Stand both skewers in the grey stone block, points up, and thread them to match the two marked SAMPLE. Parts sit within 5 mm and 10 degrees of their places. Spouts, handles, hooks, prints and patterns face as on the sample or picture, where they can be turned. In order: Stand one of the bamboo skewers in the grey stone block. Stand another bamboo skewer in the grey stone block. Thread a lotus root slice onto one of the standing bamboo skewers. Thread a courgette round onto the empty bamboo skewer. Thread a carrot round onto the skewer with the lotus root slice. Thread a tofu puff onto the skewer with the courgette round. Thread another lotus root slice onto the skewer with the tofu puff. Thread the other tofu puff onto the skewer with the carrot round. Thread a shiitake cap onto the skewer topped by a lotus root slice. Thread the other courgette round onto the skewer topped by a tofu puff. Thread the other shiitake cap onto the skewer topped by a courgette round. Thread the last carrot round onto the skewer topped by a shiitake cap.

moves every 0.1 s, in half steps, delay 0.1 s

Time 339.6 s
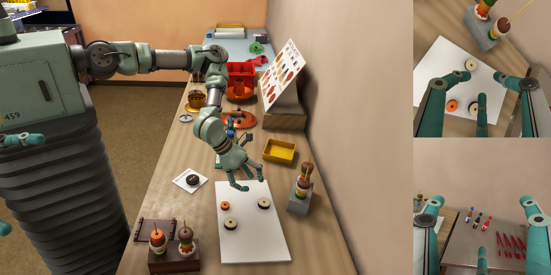C536 R426569320598507481480514403142t500418647i571541647m429541647e333624324 L535661410560578486570439462048t500532646i527484647m473484647e506581481

L377572513479498492500
L395572514479498494500
L429570509481498494500
L461566503
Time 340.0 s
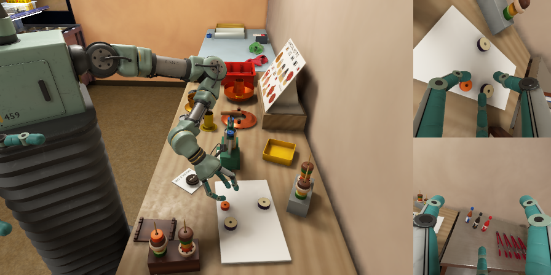C536 R426569321598507481480514403142t500418647i571541647m429541647e333624324 L516673411563574478568433470048t500532646i528484647m473484647e505591479

L484546499493500497500
hold
L498506500498500500500
hold
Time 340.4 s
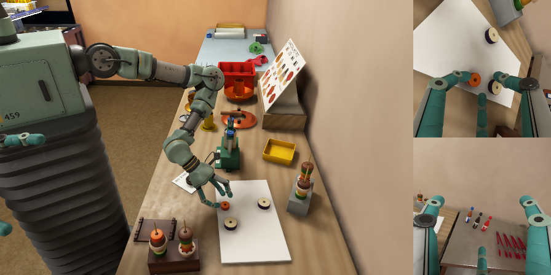C536 R426569320598507481480514403142t500418647i571541647m429541647e333624324 L513680411565572475567430473048t500532646i528484647m473484647e502599478

hold
L498496502
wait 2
L511506496
L524518492
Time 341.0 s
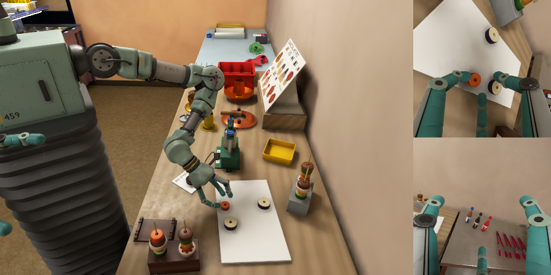C536 R426569321598507481480514403142t500418647i571541647m429541647e333624324 L513680411565572475567431473048t500532646i528484647m473484647e502599478

L526528491
L518532493
L505524497
hold
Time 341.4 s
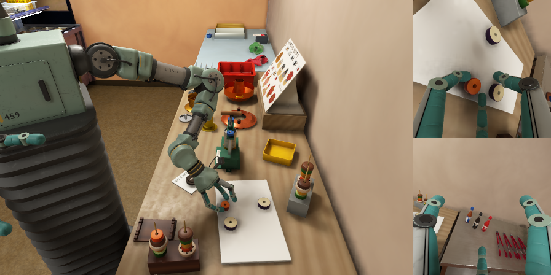C536 R426569320598507481480514403142t500418647i571541647m429541647e333624324 L517685410565572475567431473048t500532646i528484647m473484647e502601477

L496504501
Lt500496500i496502500m504502500
Lt500488500i489506500m510506500
Lm510506500
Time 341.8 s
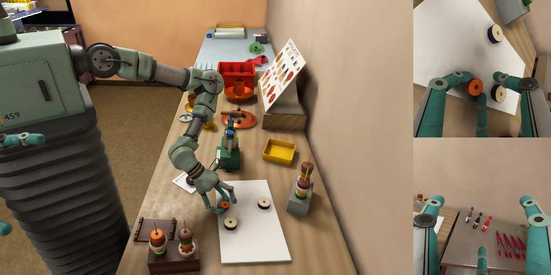C536 R426569321598507481480514403142t500418647i571541647m429541647e333624324 L517686410565572475567431473044t500530646i526485647m474485647e502602477

Lt500488500i489506500m511506500
Lt500500499i496501498m504501498
Lt500499498i491504495m509503495
Lt500495496i484507491m515507491
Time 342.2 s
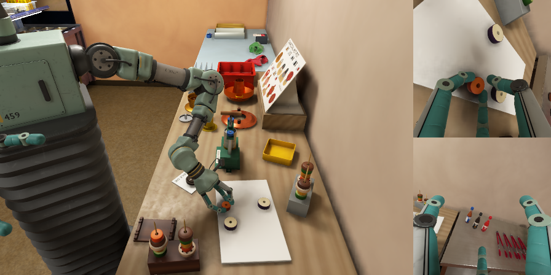C536 R426569320598507481480514403142t500418647i571541647m429541647e333624324 L517686410565572475567431473030t500520646i522489648m478489648e502602477

Lt500491495i481509490m519509490
hold
Li482504492m518505492
Lt500499500m517503493
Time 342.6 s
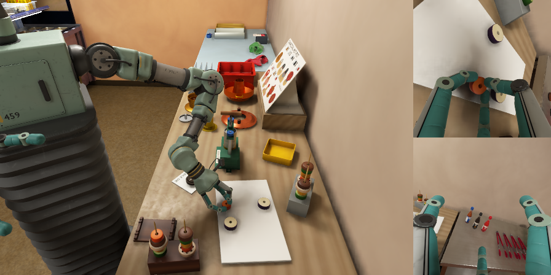C536 R426569321598507481480514403142t500418647i571541647m429541647e333624324 L517686410565572475567431473021t500512641i522495645m479495645e502602477

hold
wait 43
L500480500
L504464501500498500500
L515440499500496500500
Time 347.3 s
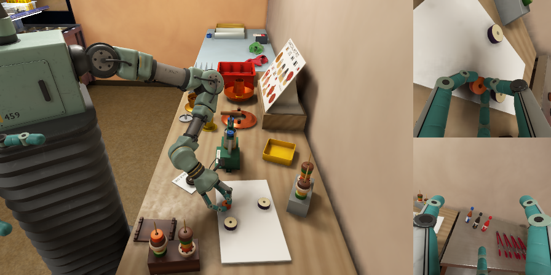C536 R426569321598507481480514403142t500418647i571541647m429541647e333624324 L517685410565572475567431473021t500512641i521495645m479495645e502602477

L527426499502494502500
L549412497502490502500
L568404497501486504500
L583400494501482506500
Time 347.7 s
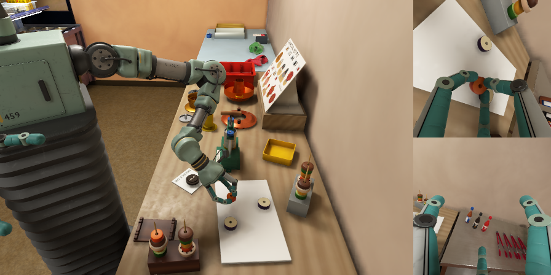C536 R426569321598507481480514403142t500418647i571541647m429541647e333624324 L522674409565573477569431476021t500512641i521495645m479495645e504595478

L593400494501480506500
L597402494501480506500
L599402493501480506500
L599402495501478506500
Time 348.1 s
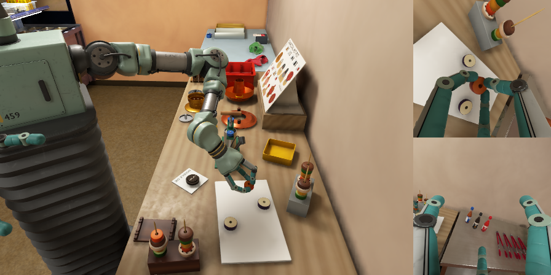C536 R426569321598507481480514403142t500418647i571541647m429541647e333624324 L537659409564575485573434483021t500512641i521495645m479495645e506584480

L599402493501478506500
L599402493501478506500
L599406493501480504500
L597418492501482504500
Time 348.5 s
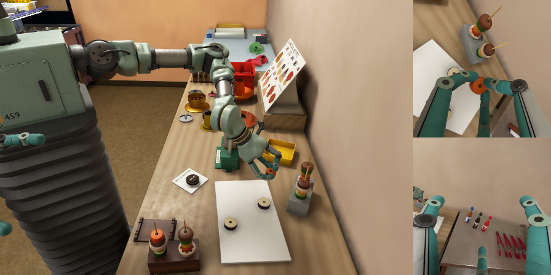C536 R426569321598507481480514403142t500418647i571541647m429541647e333624324 L554644408563578493577437491021t500512641i521495645m479495645e507579479

L593434496501482504500
L580462497
L565486498500490502500
L541502500
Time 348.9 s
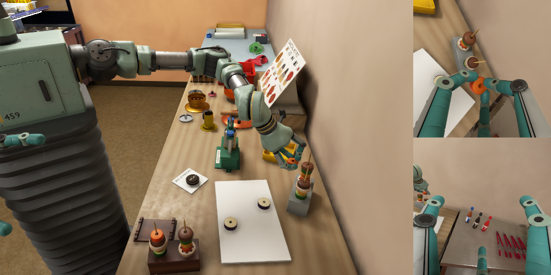C536 R426569320598507481480514403142t500418647i571541647m429541647e333624324 L568635407561579499579439498021t500512641i521495645m479495645e508580474

hold
L504500501
hold
hold
hold
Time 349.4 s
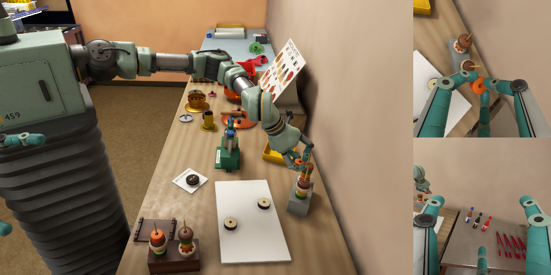C536 R426569321598507481480514403142t500418647i571541647m429541647e332624324 L573636407561579499579439499021t500512641i521495645m479495645e509582472

hold
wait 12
L511496508
L526496513
L539498520
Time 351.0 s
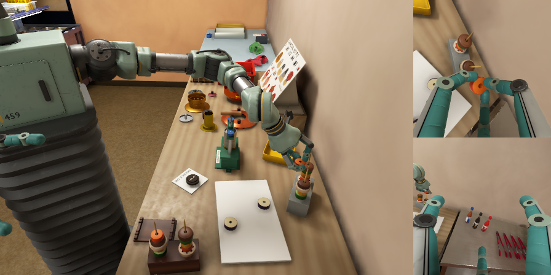C536 R426569321598507481480514403142t500418647i571541647m429541647e332624324 L573636407561579499579439499021t500512641i521495645m479495645e509582472

L543500521
L537506519
L530510516
L518516512
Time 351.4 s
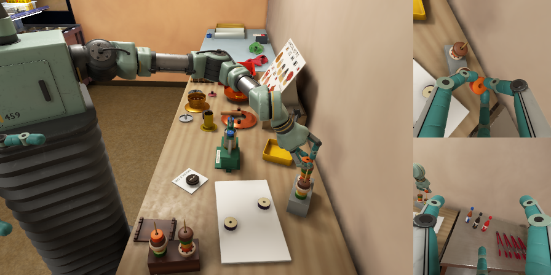C536 R426569321598507481480514403142t500418647i571541647m429541647e332624324 L580637410561579499579439499021t500512641i521495645m479495645e509583471

L507518505
L502518502
L498516500
L498516502
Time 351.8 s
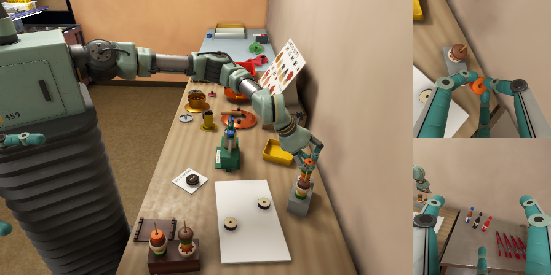C536 R426569321598507481480514403142t500418647i571541647m429541647e332624324 L582640411561579499579439499021t500512641i521495645m479495645e509584471

L496516501
L496516501
L496518501
hold
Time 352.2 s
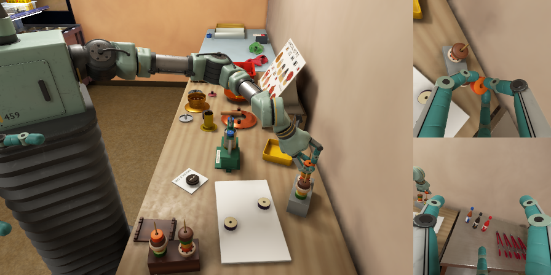C536 R426569321598507481480514403142t500418647i571541647m429541647e332624324 L582642411561579499579439499021t500512641i521498644m479497644e509585471

hold
Lm517499495
Lt500499499i483498495
hold
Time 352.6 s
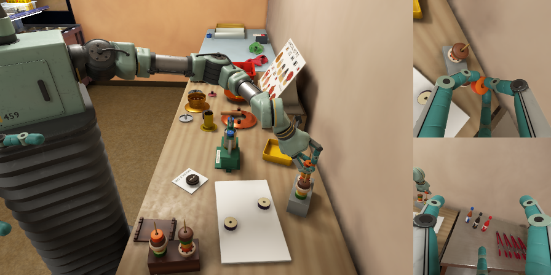C536 R426569321598507481480514403142t500418647i571541647m429541647e333624324 L582643411561579499579439500021t500512642i521499643m479498643e509585470

Li483497495
L496510501500504500500t500498499i481498494m518499494
L496512501500508500500t500497499
L496512501500512498500
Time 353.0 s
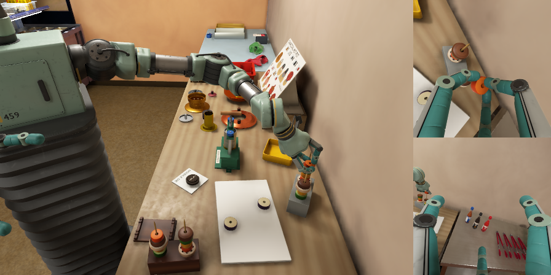C536 R426569321598507481480514403142t500418647i571541647m429541647e333624324 L582643411562579499579438499021t500512641i521499643m479499643e509585470

L496514501500512498500
L496516501501510496500
L494520501501506494500
L494522501502504492500
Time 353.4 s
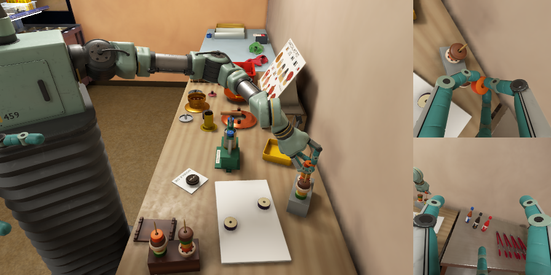C536 R426569321598507481480514403142t500418647i571541647m429541647e333624324 L582643411563577495577437495021t500512642i521500643m479499643e508584472

L494524499500502492500
L494524499499500494500t500497498i480496494m518498495
L496526501499500494500m518497495
L496528501499500494500
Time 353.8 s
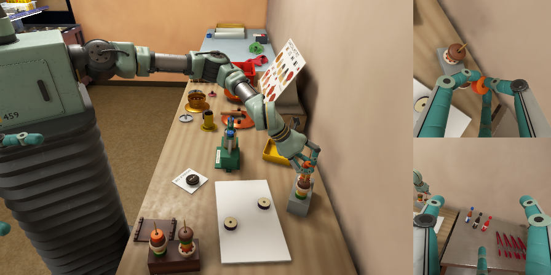C536 R426569321598507481480514403142t500418647i571541647m429541647e333624324 L582644411567574495574433494021t500513642i521500643m479499643e508584473

L496530501
L496530501502500500500
L496530501
L496530499503500505500
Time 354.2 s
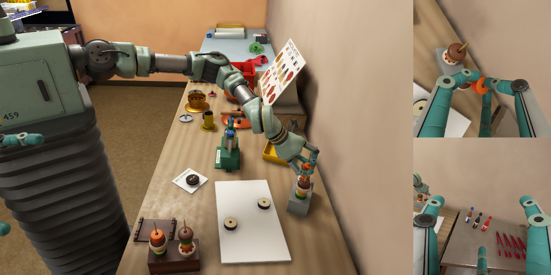C536 R426569320598507481480514403142t500418647i571541647m429541647e333624324 L582646411569572494572430494021t500513641i521500643m479499643e508585474

L498530500505500507500i480495494
L498530500504500509500t500496498
L498530500506500511500
L496532499
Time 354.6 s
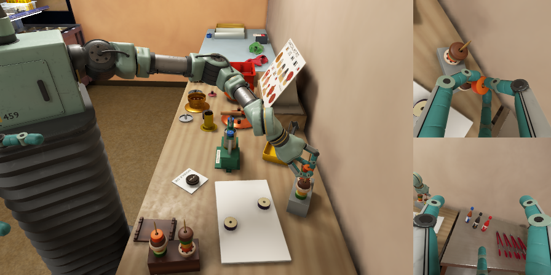C536 R426569320598507481480514403142t500418647i571541647m429541647e333624324 L582648411568573496573432493021t500513641i521500643m479499643e508586472

L496532499506500511500
L496532501
L496532501504500509500
L496534501505502505500
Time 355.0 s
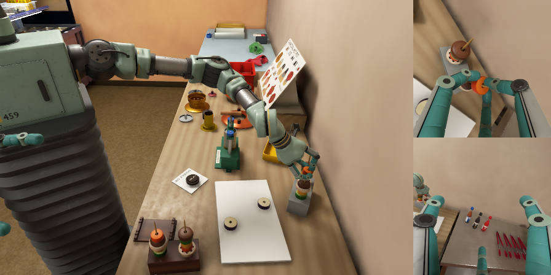C536 R426569320598507481480514403142t500418647i571541647m429541647e333624324 L582650411565576498576435492021t500513641i521500643m479499643e508588470

L496534499m518496495
L496534501506500503500
L496534501504500503500
L496534501i480495494
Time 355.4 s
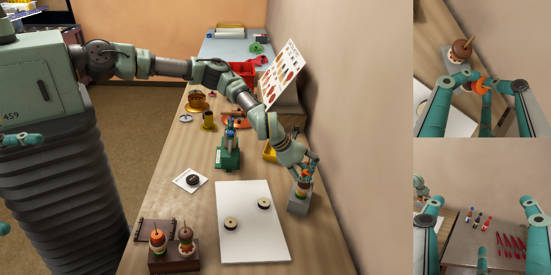C536 R426569320598507481480514403142t500418647i571541647m429541647e333624324 L582653411564577499576436491021t500512641i521500643m479499643e508589469

L498534502
L496534501
L496534501t500498499i481499493m518499494
L496534501
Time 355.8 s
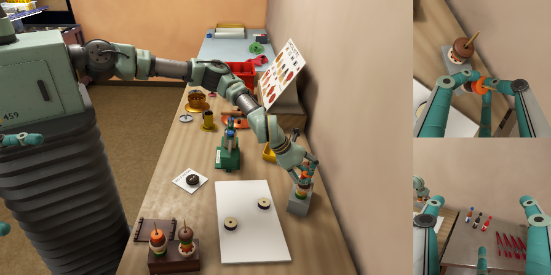C536 R426569320598507481480514403142t500418647i571541647m429541647e333624324 L582655411564577499576436490021t500512641i521500643m479499643e508590468

L496534501
L498532502
L498530502
L498528502
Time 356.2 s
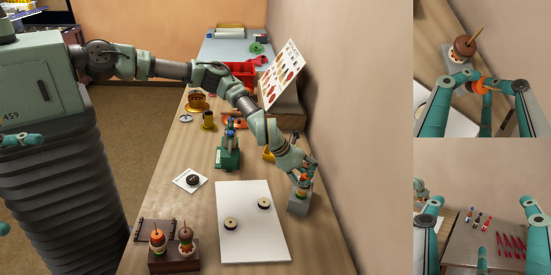C536 R426569320598507481480514403142t500418647i571541647m429541647e333624324 L582658411564577499576436490021t500514641i521501643m479500642e508591468

L496526501
L495524503
hold
hold
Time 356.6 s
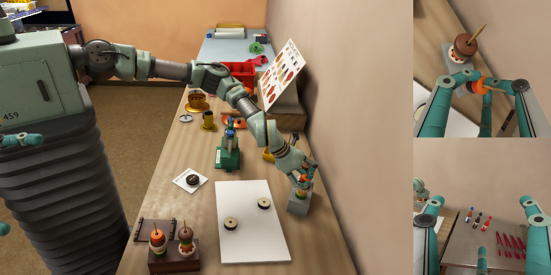C536 R426569320598507481480514403142t500418647i571541647m429541647e333624324 L582659411564577499576436490021t500514641i521501643m479500642e508592467

hold
L498518502
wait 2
L498518502
L498520502
L496522501500500500500
L495524503
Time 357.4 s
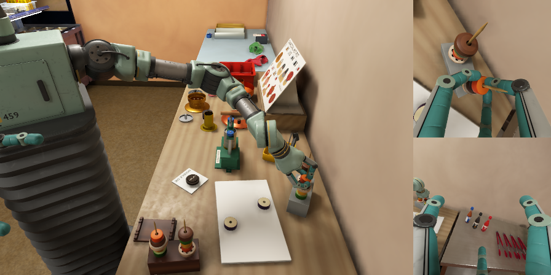C536 R426569320598507481480514403142t500418647i571541647m429541647e333624324 L582659411564577499576436490021t500514641i521501643m479500642e508592467

L495524503
L497524504500500500500
L498526502
L498526502500500500500
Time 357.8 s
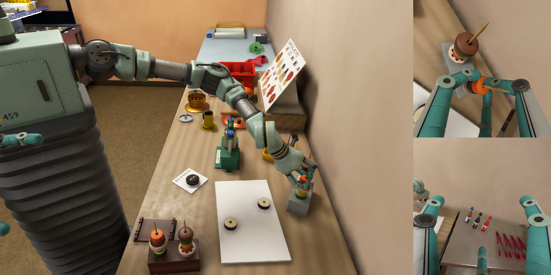C536 R426569320598507481480514403142t500418647i571541647m429541647e333624324 L582660411565576499576435490022t500514641i521501643m479500642e508593468

hold
hold
hold
L500510502t500497499i487502495m511502496
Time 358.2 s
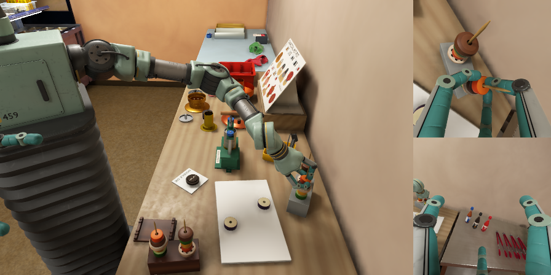C536 R425569320598507481480514403142t500418647i571541647m429541647e333624324 L582660411566575499575434491022t500514641i522502643m479501642e507593467

L502496502t500499500i495499499m505499499
L504482503t500501500i500499500m500499500
L506470503t500502500i502498500m499498500
L506468501t500504500i502498500m498498500
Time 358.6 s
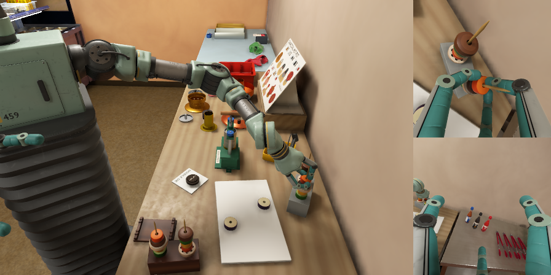C536 R426569320598507481480514403142t500418647i571541647m429541647e333624324 L582660411565576499576435490024t500515642i523502643m478501642e508593468

L504472501t500505500i503498500m497498500
L502484500t500509503i504491502m494493502
L502492500t500510504i503489503m497489504
Lt500509504i501489503m498489504
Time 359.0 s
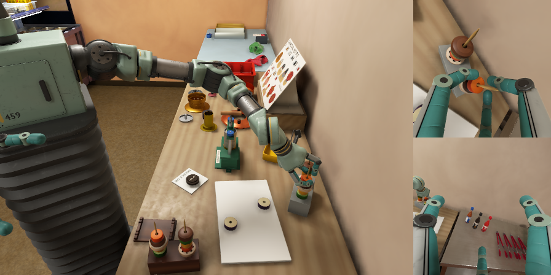C536 R426569321598507481480514403142t500418647i571541647m429541647e332624324 L584656411565576499576435490032t500520642i526498643m475498643e508591468

Lt500506502i500492502m500492502
Lt500504501i500495501m500495501
hold
hold
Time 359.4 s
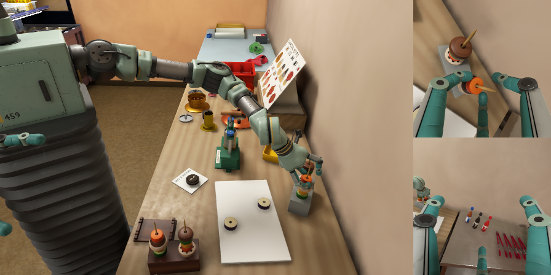C536 R426569320598507481480514403142t500418647i571541647m429541647e333624324 L585656411565576499576435490044t500530646i526486646m473486646e508591468

hold
L496490501
L498482502i500499500
L498474502
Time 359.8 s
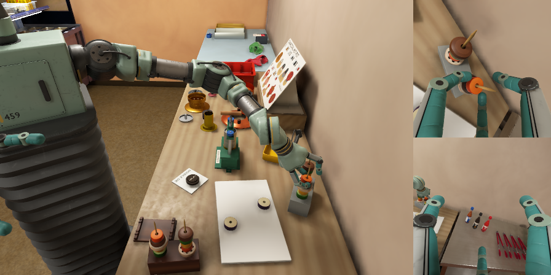C536 R426569321598507481480514403142t500418647i571541647m429541647e332624324 L584656411565576499576435490045t500531646i527485647m474485647e508591468

L498472502t500497500i496502500m504502500
Lt500489500i490506500m511506500
L494488501498500500500i490506500
Lt500489500i489506500m511506500
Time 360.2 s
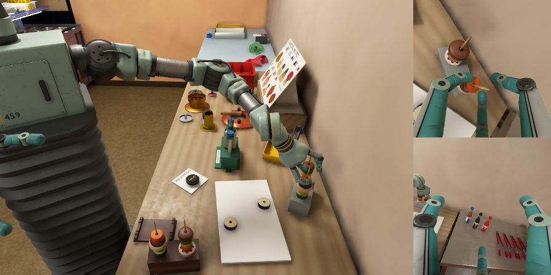C536 R426569321598507481480514403142t500418647i571541647m429541647e332624324 L585652411565576499576435490033t500525646i522488647m479488647e508589469

L493498503498500502500t500490501i494504500m505503500
L493498503498500502500t500496501i495503500m505503500
L493498503t500495500i496502500m504502500
L493496503498500500500t500496498i494503497m507504497
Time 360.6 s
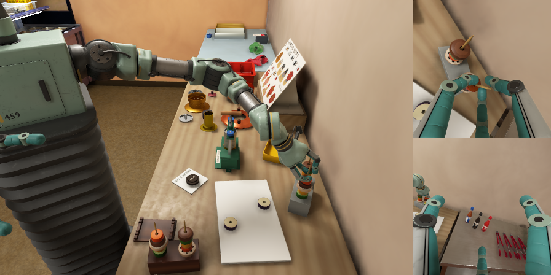C536 R426569321598507481480514403142t500418647i571541647m429541647e332624324 L584653411564576498576436491015t500515647i513492647m487492647e508589469

L493496503498500500500t500498500i498501500m502501500
L493498503
L494498501498500500500
L494498501498500502500
